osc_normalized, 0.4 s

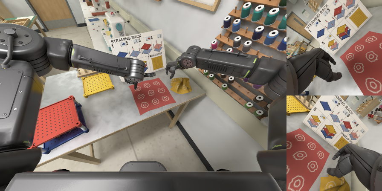R 611 -161 149, 0 0 -100, 93 36 0, 17, tips 13 19 104, 13 60 105, 5 36 62, -8 34 55, -18 33 50. L 527 51 148, 0 0 -100, -93 -36 0, 16, tips 13 -19 105, 13 -60 105, 6 -36 63, -8 -34 56, -18 -33 50. Base. Head 0 52. Camera 129 -1 564, 61 0 -79, 0 -100 0

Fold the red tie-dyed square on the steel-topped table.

[0.042, -0.012, -0.242, 0.000, 0.000, 0.000, 0.59, 0.000, 0.000, 0.000, 0.000, 0.000, 0.000, 0.000, 0.000, 0.000, 0.000, 0.000, 0.000, 0.000, 0.000, 0.000, 0.042, -0.005, -0.236, 0.000, 0.000, 0.000, 0.58, 0.000, 0.000, 0.000, 0.000, 0.000, 0.000, 0.000, 0.000, 0.000, 0.000, 0.000, 0.000, 0.000, 0.000, 0.000, 0.000, 0.000, 0.000, 0.000, 0.000]
